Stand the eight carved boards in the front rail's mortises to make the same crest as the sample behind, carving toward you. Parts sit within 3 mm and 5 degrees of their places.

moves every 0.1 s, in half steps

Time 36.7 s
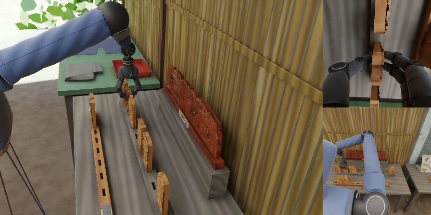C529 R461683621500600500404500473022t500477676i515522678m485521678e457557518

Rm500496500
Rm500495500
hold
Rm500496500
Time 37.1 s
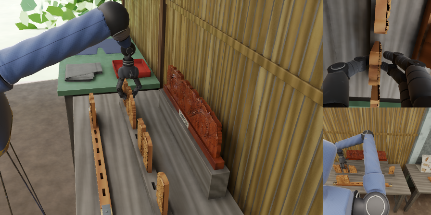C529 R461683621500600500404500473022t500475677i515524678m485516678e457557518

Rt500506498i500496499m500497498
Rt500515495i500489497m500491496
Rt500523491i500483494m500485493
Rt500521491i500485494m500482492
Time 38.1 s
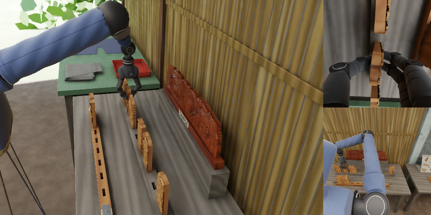C529 R461682621500600500404500473014t500480675i515518676m485515678e457556518

R492442499
R482446494
R461458486
R439474476e498480483
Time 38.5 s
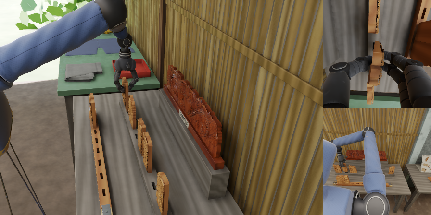C529 R456671619500600501404500473014t500480675i515518676m485515678e455550515

R433490455e507484468
R438494434
R456496412
R468498395
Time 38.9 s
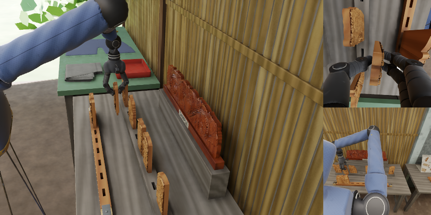C529 R446670607501600501404501473014t500480675i515518676m485515678e458546504

R477498388e527492406
R481498389e521492405
R480498391e519494405
R472498397e515498413
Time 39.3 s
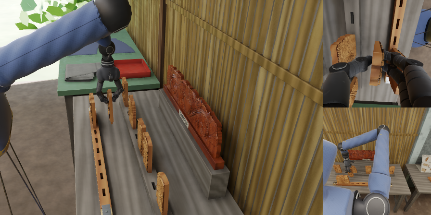C529 R442671584500600501404501473014t500480675i515518676m485515678e462544484

R461498415e509498434
R447502438e506500458
R433506465e502502493
R428510483e500506516
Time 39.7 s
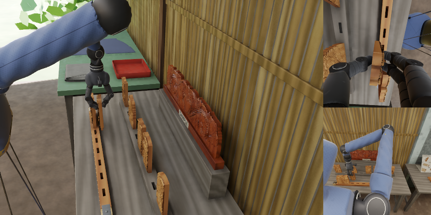C529 R430672569500600501404501473014t500480675i515518676m485515678e463543475

R441518495e503512521
R461520497t500520492m500479491
R483512499
hold
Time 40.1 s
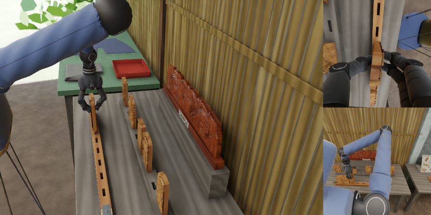C529 R423675569500600500404500473014t500480676i515518676m485515678e463545479

hold
hold
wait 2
R495498504500498500500
R497502508500494500500
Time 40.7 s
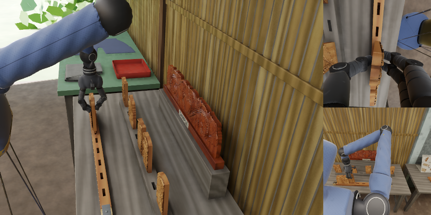C529 R423675569500600500404500473014t500480676i515518676m485515678e464545479

R496504511500490500500
R497506508500492500500
R495506504
R496508501
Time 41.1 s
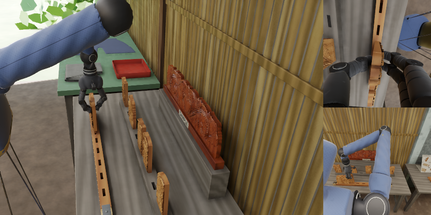C529 R423677570500600500405500468014t500480676i515518677m485515678e464546481

R497510500
R498510501
R497510503
R497510503
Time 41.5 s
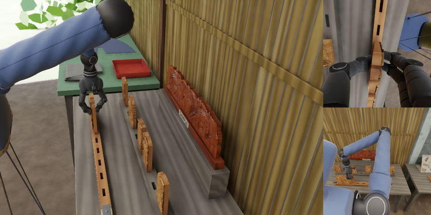C529 R423679570500600500405500468014t500480676i515518676m485515678e465548481

R496510501
R498508501
R498508501
R497510503
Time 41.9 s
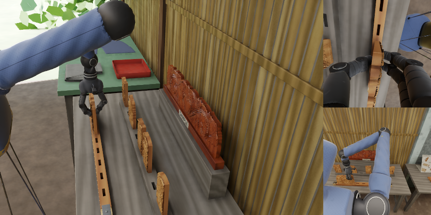C529 R423682570500600500405500468014t500480676i515518676m485515678e465550482

R496510501
R496510501m500479490
R496508501
R497496503
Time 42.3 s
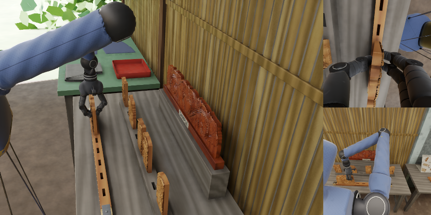C529 R423683570500600500405500468014t500480676i515517676m485515678e466551483

R497496503
hold
hold
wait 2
Rt500513495i500491497m500486494
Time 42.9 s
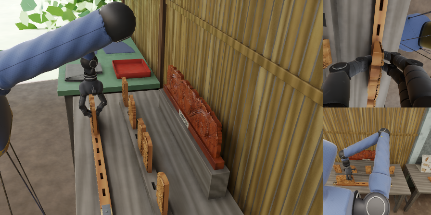C529 R423683570500600500405500468014t500479676i515517676m485515678e466551483

Rt500503499i500498499m500497499
Rt500499500i500501500m500501500
Rt500498500i500502500m500502500
Ri500502500
hold
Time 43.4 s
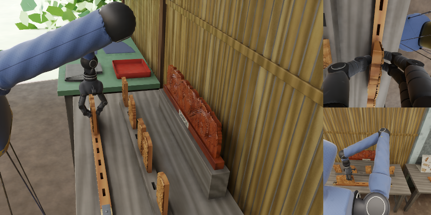C529 R423683570500600500405500468019t500477676i515520677m485517678e466551483

R499494498t500495500i500505500m500507500
R501476492t500491500i500508501m500512500
R503452482t500492500i500508501
R506428471t500497500
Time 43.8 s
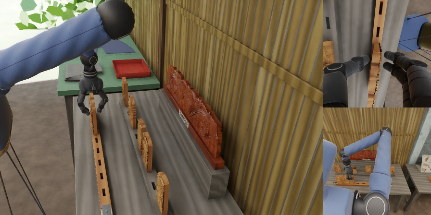C529 R423677568500600500405500468036t500469676i515527677m485528678e465548479

R515418459i500503501e482448426
R527424442
R541442428
R556460418t500500501
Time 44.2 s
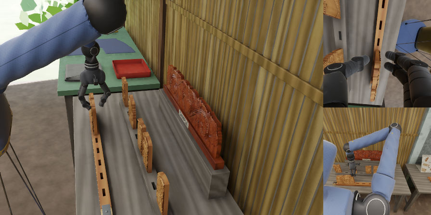C529 R430663554500600501405500468037t500470676i515529678m485529678e462539460

R562476413e492498386
R564490411e490504390
R564494411e488512391
R566498411e488522391
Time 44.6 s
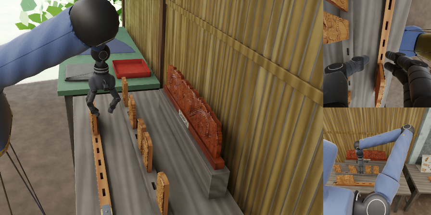C529 R444661535499600501405499468037t500469677i515529678m485529678e460540436

R568500410499502498500e485524394
R568500410e482524399
R566500411e479526402
R566500411497502497500e477528406
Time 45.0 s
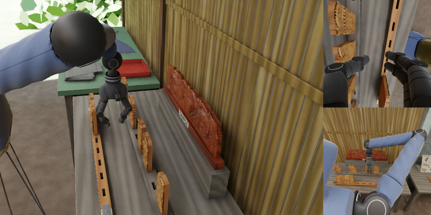C529 R457661518499600501405499468037t500469677i515529678m485529678e455545413

R566500411e474528412
R566500411499502498500e472526418
R566500411499502498500e472528421
R568500410e472528427
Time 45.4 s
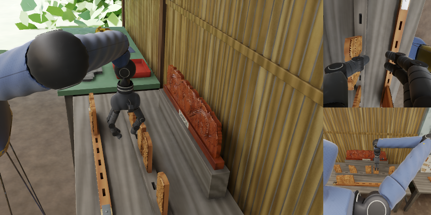C529 R473662496499600501405500470037t500469677i515529678m485529678e449550395

R568500410e472530434
R569498412499502498500e472528440
R568498410e473528444
R568500410497502497500e475528450
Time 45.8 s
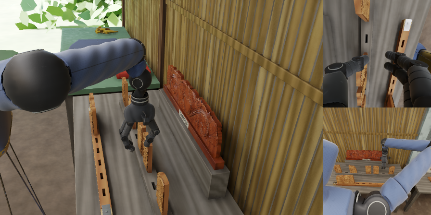C529 R488663477499600501404499471037t500469677i515529678m485529678e443556382

R568500410497502497500e478526456
R569500412e480524462
R568498413e483522467
R563498417497502497500e485520473
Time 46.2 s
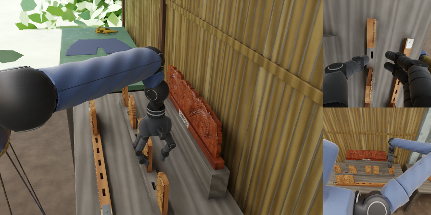C529 R502664457499600501404499471037t500469677i515529678m485529678e438561373

R554498430e490516482
R539498451499502498500e495512488
R525496468e499506496
hold
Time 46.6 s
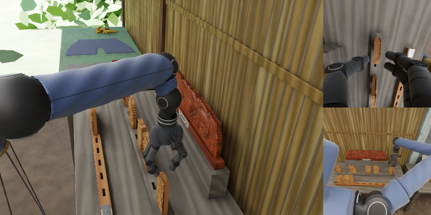C529 R510664447499600501404500472037t500469677i515529678m485529678e436563370

R502496499
hold
hold
hold
R497516500t500503500i500498500m500498500
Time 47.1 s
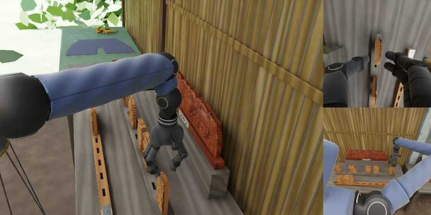C529 R510664447500600501404500473037t500469677i515529678m485529678e436563370

R497540500t500504499i500497499
R497566500t500510497i500492498m500493498
R497578500t500506500i500495500m500495500
R496566501m500495500e510528499
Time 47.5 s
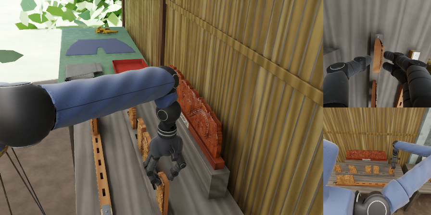C529 R510677447499600500404500472024t500477675i515523677m485524677e438568370

R496544501t500502501i500497501m500497501e506516500
R496520501t500504500i500496500m500496500
Rt500505500i500495500m500495500
Rt500505500i500495500m500495500
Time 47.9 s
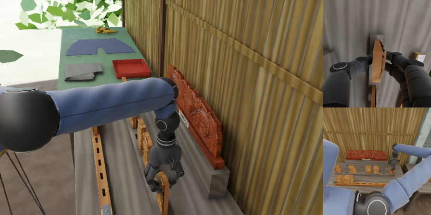C529 R510683447500600500404500473018t500480677i515521678m485520678e439570370

Rt500499500i500501500m500499500
Rt500509496i500493497m500494497
Rt500518492i500487495m500487495
Rt500524489i500481493m500483493
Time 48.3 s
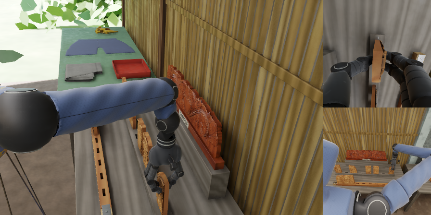C529 R510683447500600500404500473015t500482676i515519678m485519678e439570369

Ri500482493
Ri500482493m500482493
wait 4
R498494501
R498492501
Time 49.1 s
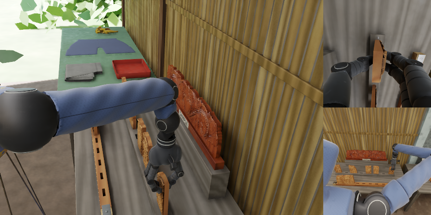C529 R510683447500600500404500473014t500482676i515519678m485519677e439570369

hold
hold
hold
R497474503
R496454501
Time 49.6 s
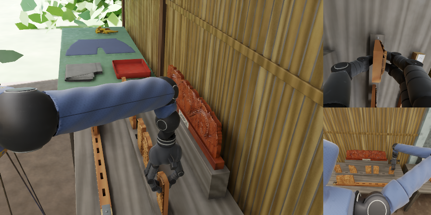C529 R510681447500600500404500473014t500482676i515519678m485519677e438570369

R490442501
R479442497
R457458492
R433476492e470504468
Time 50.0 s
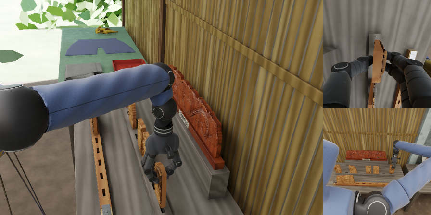C529 R506671446500600501404500473014t500482676i515519678m485519677e434568366

R420490511
R419492538
R424496568
R429498590498500501500e527480535
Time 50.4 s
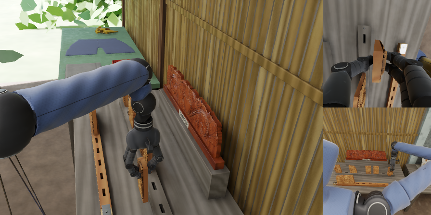C529 R490670453501600501404501472014t500482676i515519678m485519677e432568363

R435498603e538468554
R442496608e543468563
R445496608e545470567
R448498608e546472572
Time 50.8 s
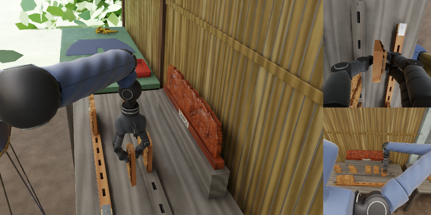C529 R478670474501600499404501473014t500482676i515519678m485519677e441560377

R448498608e545474577
R446498609e545476583
R446496609e542478585
R448496608e541480588
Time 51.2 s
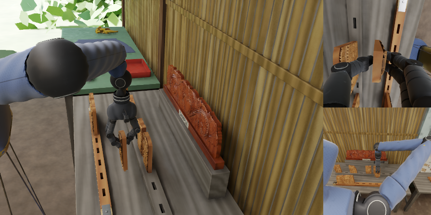C529 R469670493501600499404500473014t500482676i515519678m485519677e450553395

R446496609e540482592
R445498608e537484598
R446498609e533484603
R446498609e530486606
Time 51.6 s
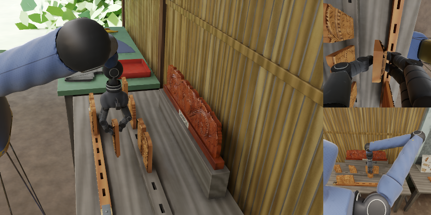C529 R459670516501600499404500473014t500482676i515519678m485519677e458547418

R444498606e526490604
R437498602e522494602
R429498595e516494605
R423500585e513496595
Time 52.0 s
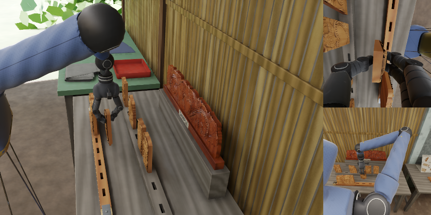C529 R445670539500600499404500473014t500482676i515519678m485519677e463544441

R417504566e509500582
R419510543e507504563
R436516523
R459520514
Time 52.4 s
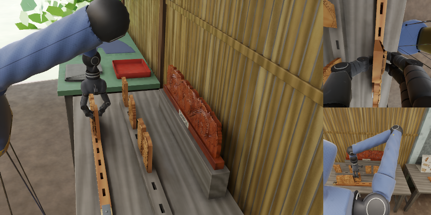C529 R430673550501600500404501473014t500482676i515519678m485519677e464544457

R481514506
R493504504
hold
hold
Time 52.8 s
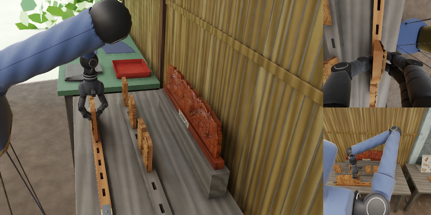C529 R428675551500600500404500473014t500482676i515519678m485519677e465545459

hold
hold
R498498501
R497500500
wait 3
R498498504
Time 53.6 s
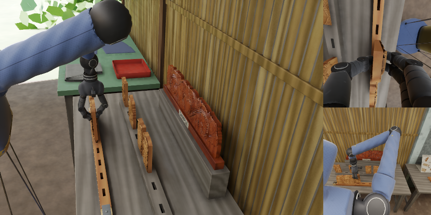C529 R428675551500600500404500473014t500482676i515519678m485519677e465545459

R499502508
R499504508
R498506507
R498506504
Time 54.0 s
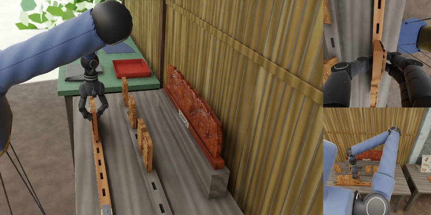C529 R428676552500600500404500473014t500482676i515519678m485519677e465546461

R498508501
R497508500
R497510500
R497510500
